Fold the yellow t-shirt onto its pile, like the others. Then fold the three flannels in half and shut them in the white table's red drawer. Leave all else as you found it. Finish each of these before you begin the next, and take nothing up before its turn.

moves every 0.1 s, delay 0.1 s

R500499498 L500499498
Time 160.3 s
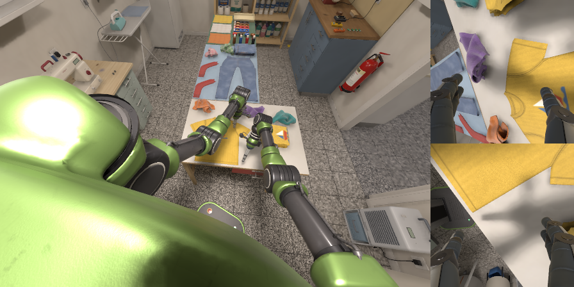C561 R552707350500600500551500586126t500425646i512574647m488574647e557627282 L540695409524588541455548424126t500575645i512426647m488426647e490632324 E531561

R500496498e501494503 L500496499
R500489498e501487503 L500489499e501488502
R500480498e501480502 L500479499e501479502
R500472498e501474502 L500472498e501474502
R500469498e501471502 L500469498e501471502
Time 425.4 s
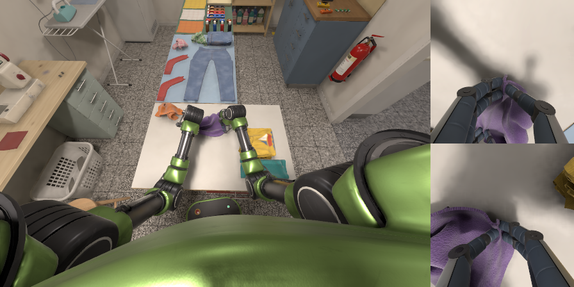C563 R514695374501600499559499419002t500486646i512503648m488506648e546653277 L468683362500600500455500589002t500512645i512493648m488494647e452651267 E491563

Rt500521490i500483491m500484492
R500502499t500528484i500477486m500478488
R500502499i500478487
Rm500481489
R499502500
Rt500525486
R499503500
R499503501
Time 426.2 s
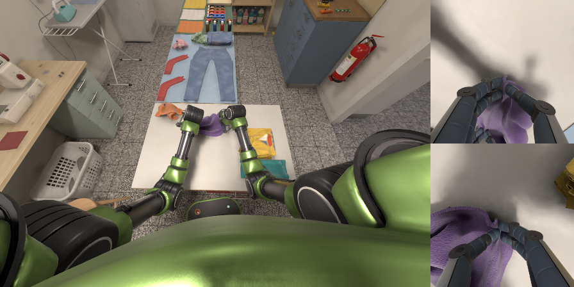C563 R514695374501600499559499419000t500488645i512502647m488504646e546653278 L468683362500600500455500589002t500512645i512493648m488494647e452651267 E491563

R498502501
hold
hold
R499502501
hold
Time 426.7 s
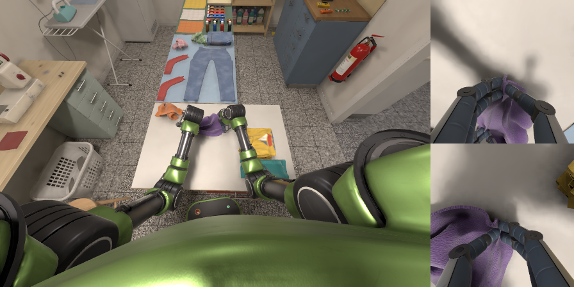C563 R514695374501600499559499419000t500488645i512502647m488504646e546653278 L468683362500600500455500589002t500512645i512493648m488494647e452651267 E491563

hold
hold
hold
R500503499
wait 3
R499496498 L499496498501502500500
R499488497501501501500 L498492497502503500500
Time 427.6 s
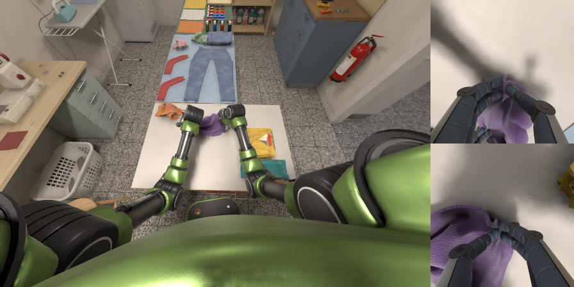C563 R514695375501600499559499419000t500488645i512502647m488504646e545653278 L468683362500600500455500590002t500512645i512493648m488494647e452651267 E491563

R499479495502502501500 L497488496503505500500
R499472493503503502500 L496485495504506500500
R499467491503503502500 L496482494505507499500
R498465490503504502500 L496481493505508499500
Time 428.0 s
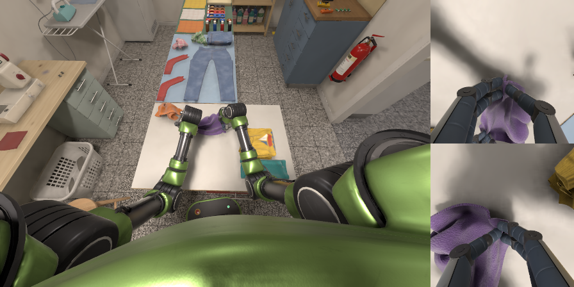C564 R513689373499600501557501418000t500490643i512500646m488503645e546653277 L467679361500600503460497592002t500512645i512493648m488494647e452651265 E491563

R498464489503504502500 L495480492506508500500
R497465488504504502500 L495479492507507500500
R496465487505504503500 L495478491507506500500
R496466486507505503500 L494478490508506501500
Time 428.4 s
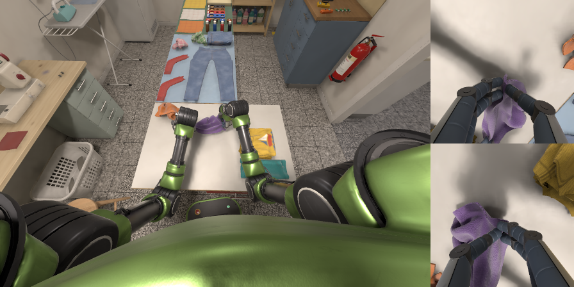C564 R513678370497600505554506416000t500491643i512500646m488503645e546653275 L466673359501600510468491594002t500512645i512493648m488495646e450653261 E491563

R495468484508505503500 L495478489508506501500
R495471483509504503500 L495479488508505501500m500521489
R495474483509504503500 L496480489507505500500
R496477484508503503500 L495482489506504501500
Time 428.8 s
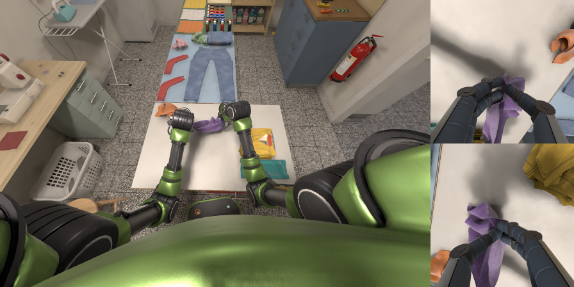C564 R511668366494599514549515414000t500491643i512500646m488503645e547655270 L464666356501598518474483595001t500512645i512493648m488495646e449654256 E491563

R497481486507502503500 L496484491506504501500
R498485488506501502500 L497486492505503501500
R499490492 L498491494
L499495496502501500500
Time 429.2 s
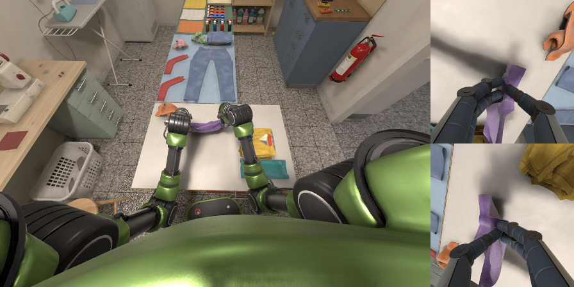C564 R510662362492597522546523415000t500491643i512500646m488503645e548655265 L463661354501597524478477595001t500512645i512493647m488495646e447655252 E491563

hold
hold
hold
L500499499
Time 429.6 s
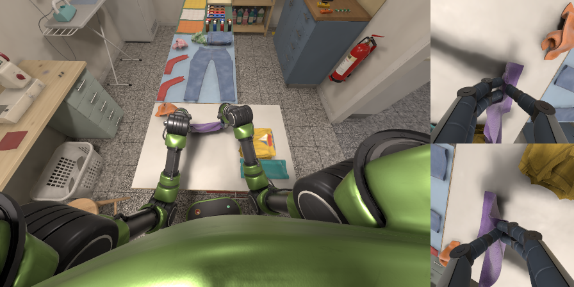C564 R510661361492597523546524415000t500491643i512500646m488503645e548656264 L463660354501597525478476595001t500512645i512493647m488495646e447655251 E491563

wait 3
R500499499 L500499499
R500496499e500496500 L500496499e500496500
R500490499e500491500 L500490499e500491500
R500482499e500483500 L500483499e500483500
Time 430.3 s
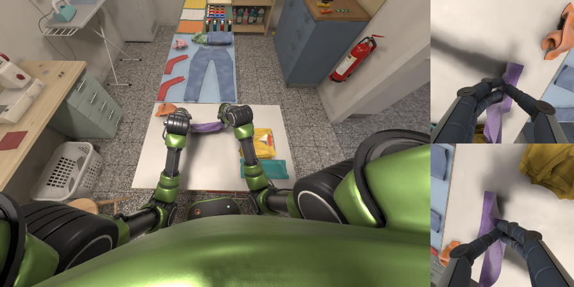C564 R510661361492597523546524415000t500491643i512500646m488503645e548656264 L463660354501597525478476595001t500512645i512493647m488495646e447655251 E491563

R500475499e500477501 L500476499e500477501
R500469499e499473502 L500469499e500473502
R500465499e499471504 L500465499e501471504
R500467499e499471503 L500466499e501471503
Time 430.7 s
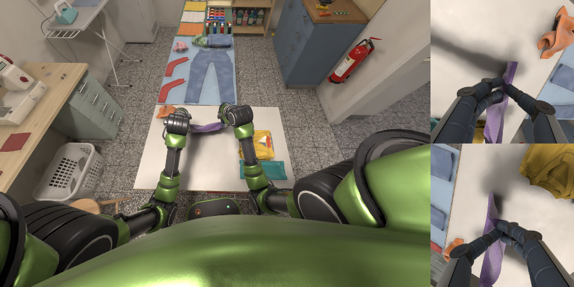C564 R510661361492597523546524415000t500491643i512500646m488503645e548656264 L463660354501597525478476595001t500512645i512493647m488495646e447655251 E491563

R500469499e499471502 L500469499e500471502
R500471498e500472501 L500470499e500471501
R500471498e500472501 L500470499e500472501
R500472498e500472500 L500471499e500472500
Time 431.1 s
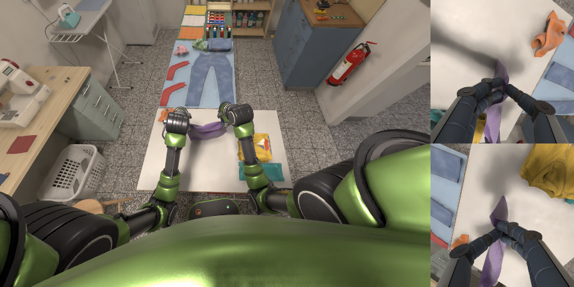C564 R510659361492597523546524415000t500491643i512500646m488503645e548655265 L463659354501597525478476595001t500512645i512493647m488495646e447655252 E491563

R500472499e500472500 L500471499e500472500
R500471499e500471501 L500471499e500472500
R500472499e500472500 L500473499e500472500
R500472499e500472500 L500473499e500472500
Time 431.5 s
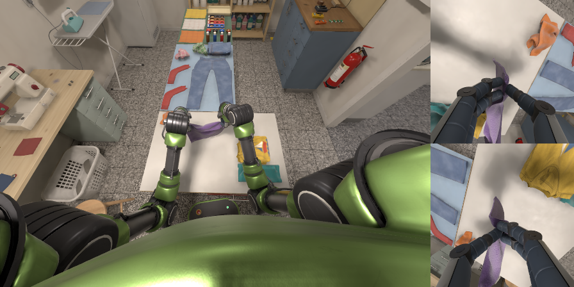C564 R510659361492597523546524415000t500491643i512500646m488503645e548655264 L463658354501597525478476595001t500512645i512493647m488495646e447655252 E491563

R500471499e500472501 L500472499e500472500
R500472499e500472500 L500472498e500472500
R500472499e500472500 L500472498e500472500
R500472499e500472500 L500472498e500472500
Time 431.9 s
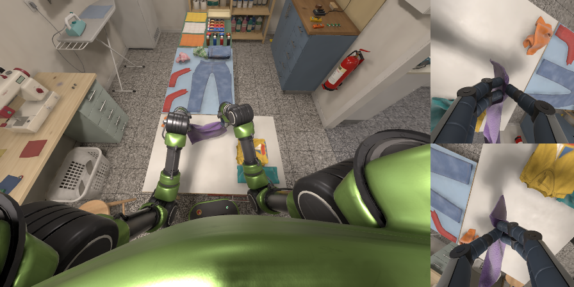C564 R510659361492597523546524415000t500491643i512500646m488503645e548655265 L463659354501597525478476595001t500512645i512493647m488495646e447655252 E491563

R500472499e500472500 L500471499e500472501
R500474499e500472499 L500473499e500472500
R500478499e501472497 L500478499e499473498
R500484498e501480497 L500485499e499480497
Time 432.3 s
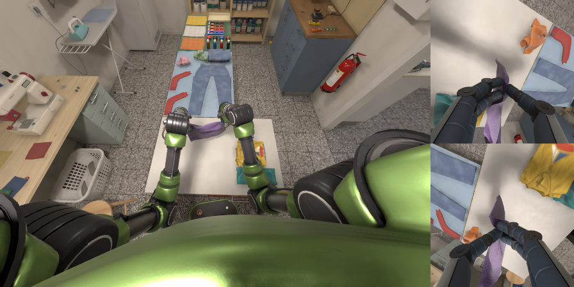C564 R510660361492597523546524415000t500491643i512500646m488503645e548655264 L463659353501597525478476595001t500512645i512493647m488495646e447655252 E491563

hold
hold
hold
hold
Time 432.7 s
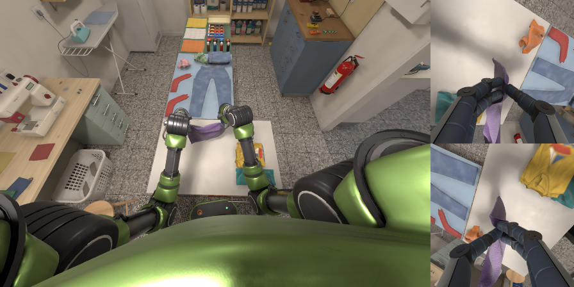C563 R510661361492597523546524415000t500491643i512500646m488503645e548656263 L463661354501597525478476595001t500512645i512493647m488495646e447655251 E491563

hold
R500499499
R500499499
hold
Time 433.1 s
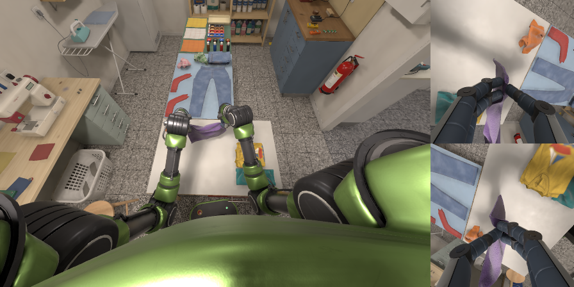C564 R510661361492597523546524415000t500491643i512500646m488503645e548656263 L463661353501597525478476595001t500512645i512493647m488495646e447655251 E491563

hold
hold
hold
hold
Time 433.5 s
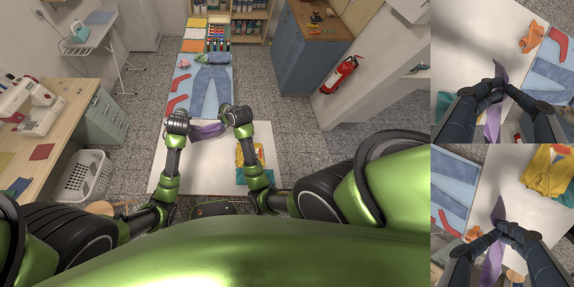C564 R510661361492597523546524415000t500491643i512500646m488503645e548656264 L463660354501597525478476595001t500512645i512493647m488495646e447655251 E491563

hold
hold
hold
hold
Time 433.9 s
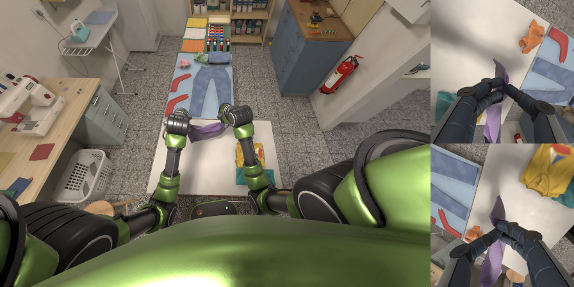C564 R510661361492597523546524415000t500491643i512500646m488503645e548656263 L463660354501597525478476595001t500512645i512493647m488495646e447655251 E491563

hold
hold
hold
hold
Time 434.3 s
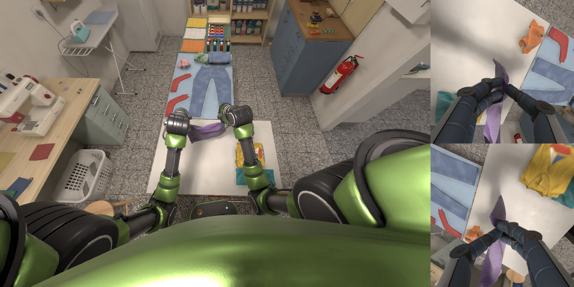C564 R510661361492597523546524415000t500491643i512500646m488503645e548656264 L463660354501597525478476595001t500512645i512493647m488495646e447655251 E491563

hold
hold
B499501499
B495507495
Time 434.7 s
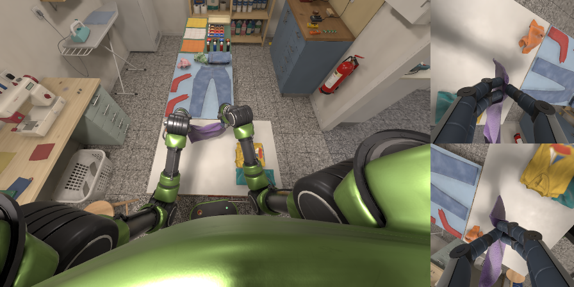C564 R510661361492597523546524415000t500491643i512500646m488503645e548656264 L463660354501597525478476595001t500512645i512493647m488495646e447655251 E491563

B488517489
B480528483
B473537478
B468544474
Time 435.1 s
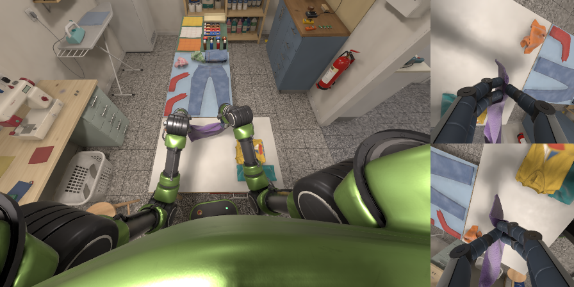C564 R509662360491597522546524415000t500491643i512500646m488503645e548655263 L461661352501597524478476595001t500512645i512493647m488495646e446655250 E491563

B465549471
B464551469
L501500502 B464551469
B465549470
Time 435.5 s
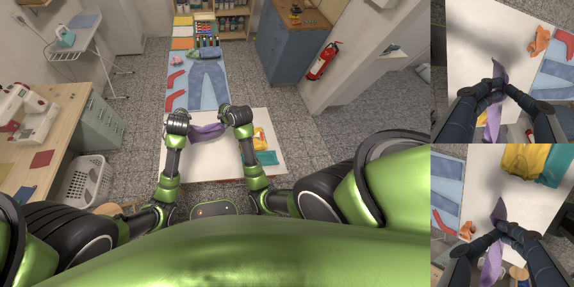C563 R510661361492597523546524415000t500491643i512500646m488503645e551656268 L463660354501597525478476595001t500512645i512493647m488495646e450655254 E491563

B468545473
B472539476
B478531481
Rt500519489i500484490 B484522487
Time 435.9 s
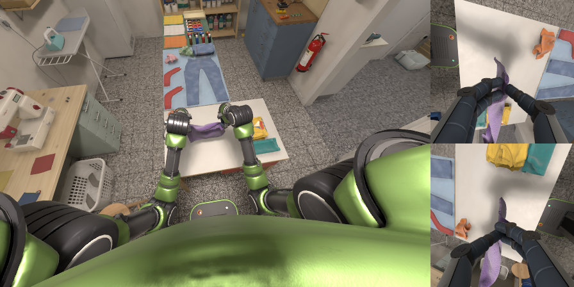C563 R510661362492597523546524415000t500494642i512496645m488503645e550656267 L463660354501597525478476595001t500512645i512493647m488495646e449655254 E491563

B492511493
hold
hold
hold
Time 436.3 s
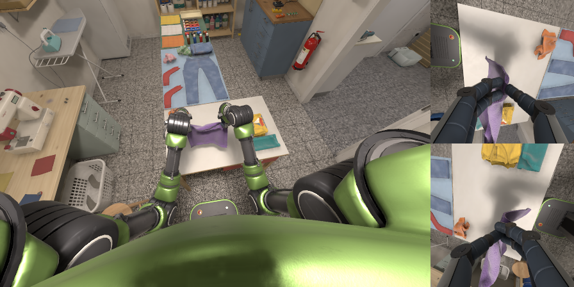C563 R511661362492597523546524415000t500494642i512496645m488503645e549656265 L463660354501597525478476595001t500512645i512493647m488495646e448655252 E491563

hold
hold
hold
hold
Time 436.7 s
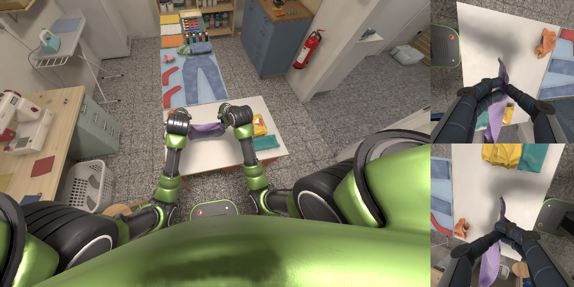C564 R510661361491597523546524415000t500494642i512496645m488503645e548656263 L462660353501597525478476595001t500512645i512493647m488495646e447655251 E491563

hold
hold
hold
hold
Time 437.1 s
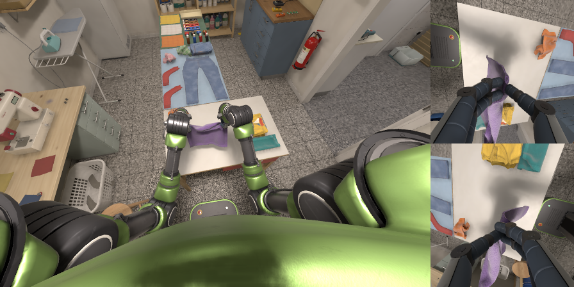C564 R510661361492597523546524415000t500494642i512496645m488503645e548656264 L463660354501597525478476595001t500512645i512493647m488495646e447655251 E491563

hold
hold
hold
hold
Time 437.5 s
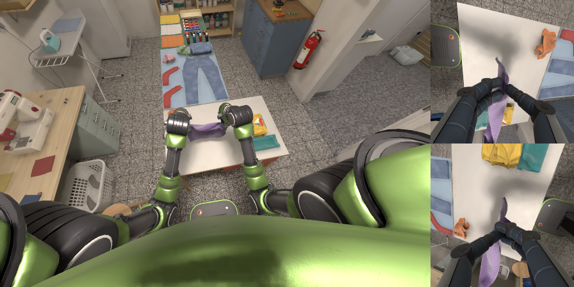C563 R510661361492597523546524415000t500494642i512496645m488503645e548656264 L463660353501597525478476595001t500512645i512493647m488495646e447655251 E491563

hold
hold
hold
hold
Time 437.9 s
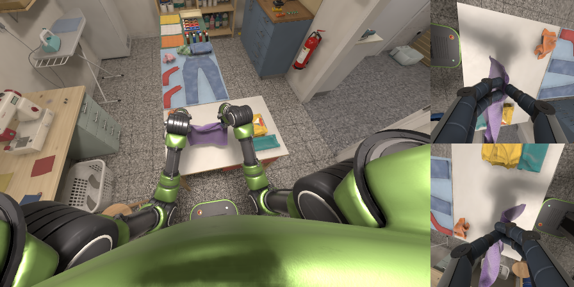C564 R510661361492597523546524415000t500494642i512496645m488503645e548656263 L463660354501597525478476595001t500512645i512493647m488495646e447655251 E491563

hold
hold
hold
hold
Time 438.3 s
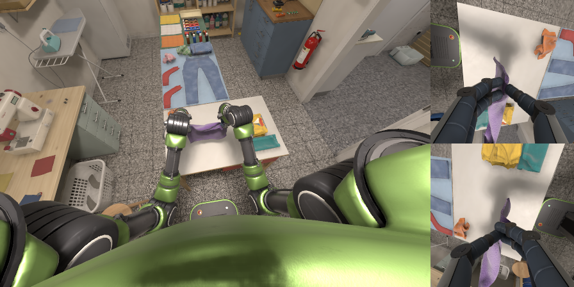C564 R510661361492597523546524415000t500494642i512496645m488503645e548656264 L463660354501597525478476595001t500512645i512493647m488495646e447655251 E491563

hold
hold
hold
hold
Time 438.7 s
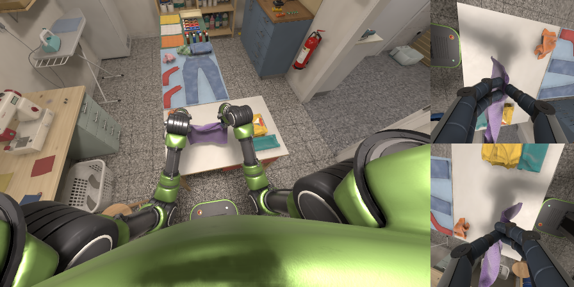C564 R510661361492597523546524415000t500494642i512496645m488503645e548656263 L463660354501597525478476595001t500512645i512493647m488495646e447655251 E491563

hold
hold
hold
hold
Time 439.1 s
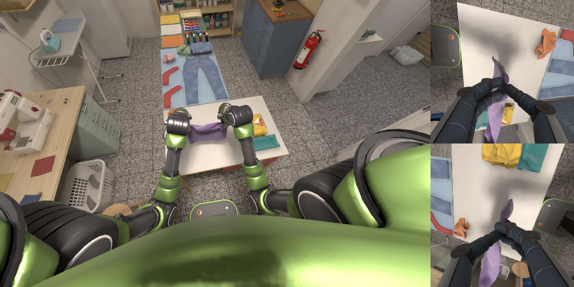C564 R510661361492597523546524415000t500494642i512496645m488503645e548656264 L463660354501597525478476595001t500512645i512493647m488495646e447655251 E491563

hold
hold
hold
hold
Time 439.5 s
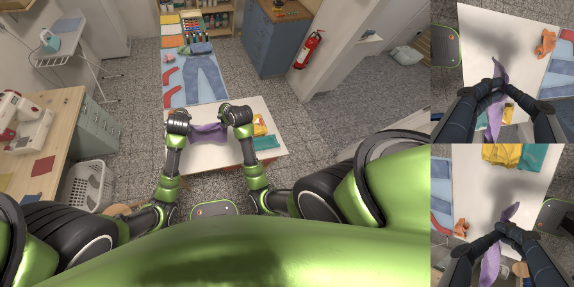C564 R510661361492597523546524415000t500494642i512496645m488503645e548656264 L463660354501597525478476595001t500512645i512493647m488495646e447655251 E491563

hold
hold
hold
hold
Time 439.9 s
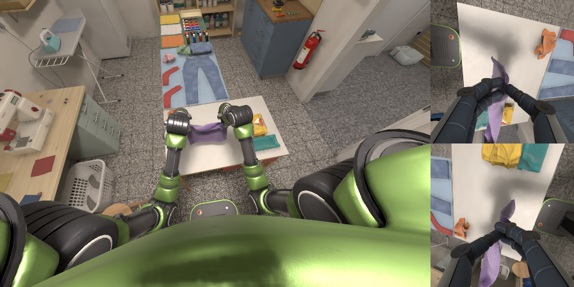C564 R510661361492597523546524415000t500494642i512496645m488503645e548656264 L463660354501597525478476595001t500512645i512493647m488495646e447655251 E491563

hold
hold
hold
hold
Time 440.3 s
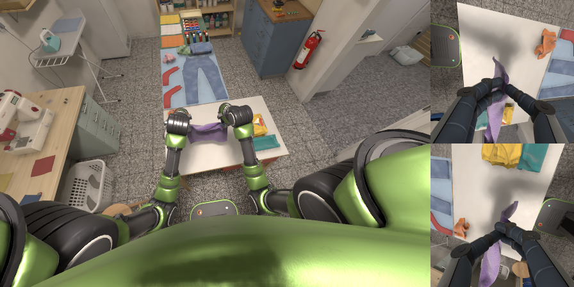C564 R510661361492597523546524415000t500494642i512496645m488503645e548656264 L463660354501597525478476595001t500512645i512493647m488495646e447655251 E491563

hold
hold
hold
hold
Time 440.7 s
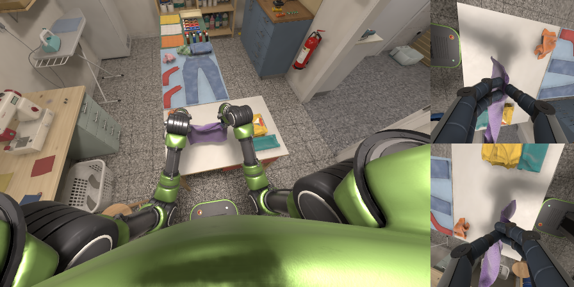C564 R510661361492597523546524415000t500494642i512496645m488503645e548656264 L463660354501597525478476595001t500512645i512493647m488495646e447655251 E491563

hold
hold
hold
hold
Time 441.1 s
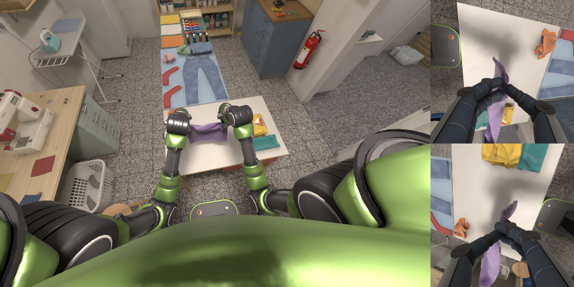C564 R510661361492597523546524415000t500494642i512496645m488503645e548656264 L463660354501597525478476595001t500512645i512493647m488495646e447655251 E491563

hold
hold
hold
hold
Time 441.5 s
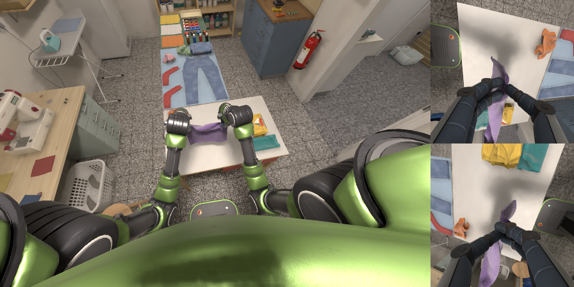C564 R510661361492597523546524415000t500494642i512496645m488503645e548656264 L463660354501597525478476595001t500512645i512493647m488495646e447655251 E491563

hold
hold
hold
hold
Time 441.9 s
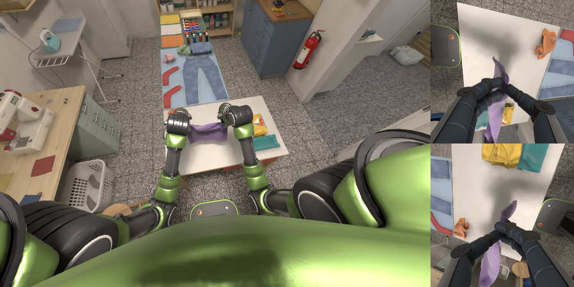C564 R510661361492597523546524415000t500494642i512496645m488503645e548656264 L463660354501597525478476595001t500512645i512493647m488495646e447655251 E491563

hold
hold
hold
hold
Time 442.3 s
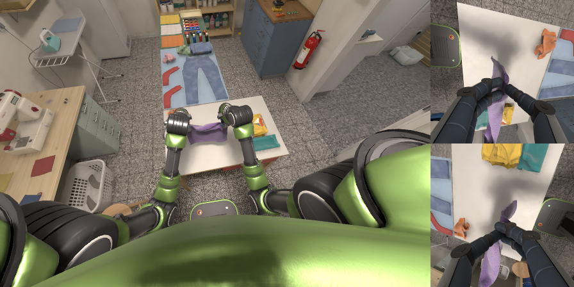C564 R510661361492597523546524415000t500494642i512496645m488503645e548656264 L463660354501597525478476595001t500512645i512493647m488495646e447655251 E491563

hold
hold
hold
hold
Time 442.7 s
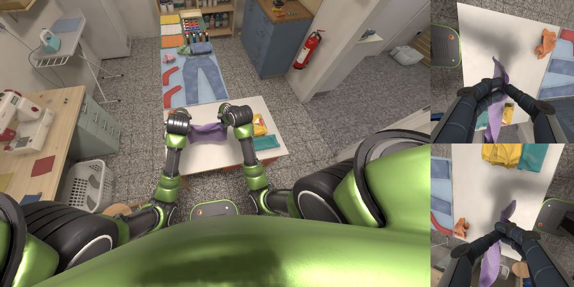C564 R510661361492597523546524415000t500494642i512496645m488503645e548656264 L463660354501597525478476595001t500512645i512493647m488495646e447655251 E491563

hold
hold
hold
hold
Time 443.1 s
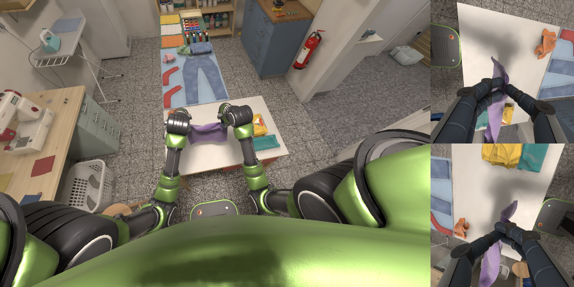C564 R510661361492597523546524415000t500494642i512496645m488503645e548656264 L463660354501597525478476595001t500512645i512493647m488495646e447655251 E491563

hold
hold
R507500496 L507500496
R515500492 L514500492
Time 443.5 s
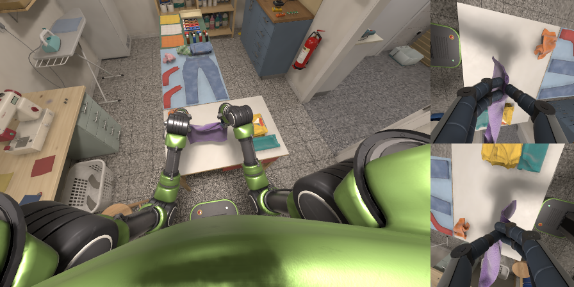C564 R510661361492597523546524415000t500494642i512496645m488503645e548656264 L463660354501597525478476595001t500512645i512493647m488495646e447655251 E491563

R522501489 L521501489
R525502487 L525502487
R527503486 L527504486
R528504486 L528505485
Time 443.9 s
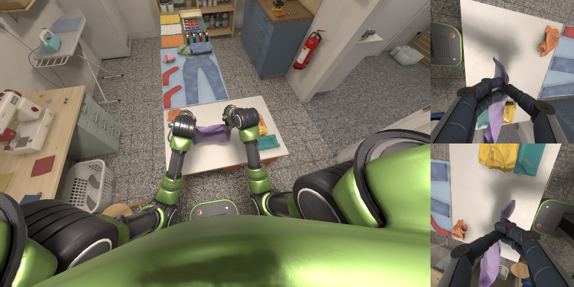C564 R517662358491597523546524415000t500494642i512496645m488503645e550656260 L469661351501597525478476595001t500512645i512493647m488495646e448655250 E491563

R528507485 L528507485
R529509485500501500500 L528509485
R528511485 L527512484
R527512484 L526514484500499499500
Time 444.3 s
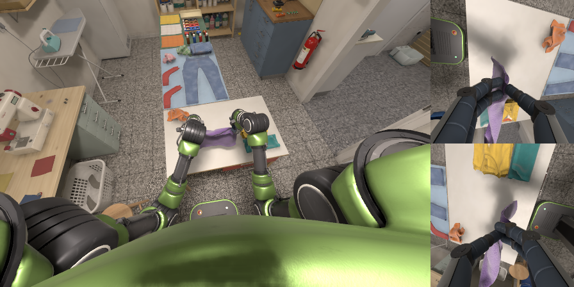C564 R526664354491597523546524415000t500494642i512496645m488503645e552656253 L478664346501597525478476595001t500512645i512493647m488495646e449655248 E491563

R525514485 L524516484
R523516485 L523517485
R520519485499500500500 L520520485499500500500
R518523485 L519524485498500500500
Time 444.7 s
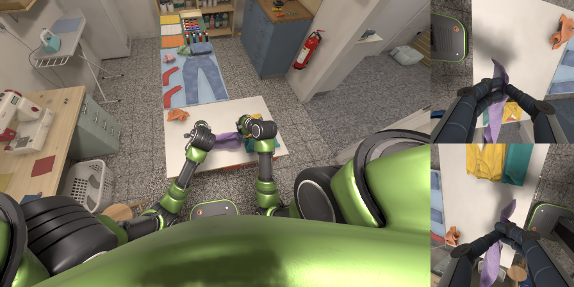C563 R534669350491597523545524414000t500494642i512496645m488503645e553656245 L486669342501597525477476594001t500512645i512493647m488495646e448656245 E491563

R516528486498500500500 L516529486498500499500
R513533488497500499500 L513533488497500499500
R509534494 L508534494
R504534502497500499500 L503534502497500499500
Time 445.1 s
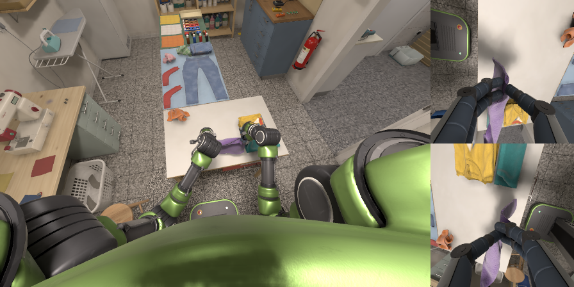C563 R539678346491597520546522414000t500494642i512496645m488503645e552655238 L491678338502597522477479595001t500512645i512493647m488495646e447656242 E491563

R499533514 L499533513497500499500
R496532523497500499500 L496532523497500499500
R495531529497500499500 L495531529497500500500
R495531530497500500500 L495530531497500500500
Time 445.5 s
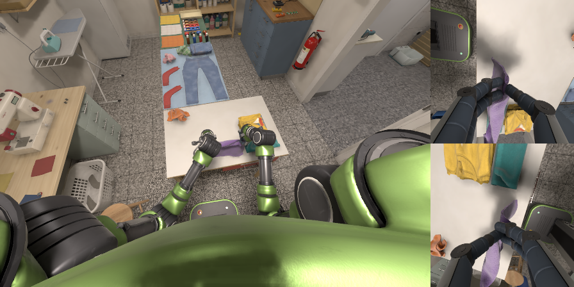C563 R539689350492598517546519413000t500494642i512496645m488503645e552655240 L491689343503598519477482596001t500512645i512493647m488495646e448656244 E491563

R495530530497500500500 L495530530497500500500
R495529528497500500500 L495529528497500499500t500473485
R495528527497500499500 L495528527497501499500
R495527527497500499500 L494528526497500499500
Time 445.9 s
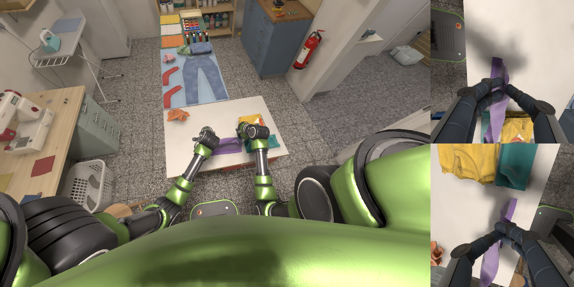C564 R537699360492599513546515413000t500494642i512496645m488503645e552656249 L489699352503599515477486596001t500512645i512493647m488495646e451655250 E491563

R495527526497500499500 L495527526497500499500
R495526526497501499500 L495526526
R496525525 L495525525498500499500
R496523524498500500500 L495523524498500499500
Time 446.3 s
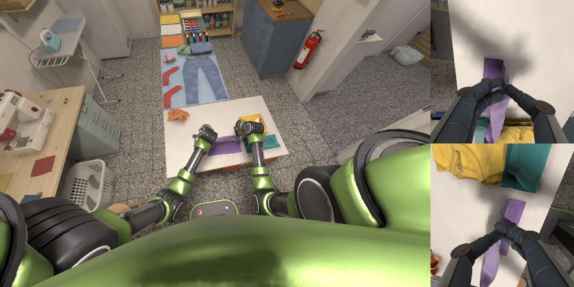C564 R536708368494599510546512412000t500494642i512496645m488503645e552656260 L488708361504599511477490597001t500512645i512493648m488495647e453653258 E491563

R496521522498500500500 L496522522498500499500
R496520521498500500500 L496520520498500500500
R496519519498500499500 L496519519498500500500
R496518518498500499500 L496517519498500500500
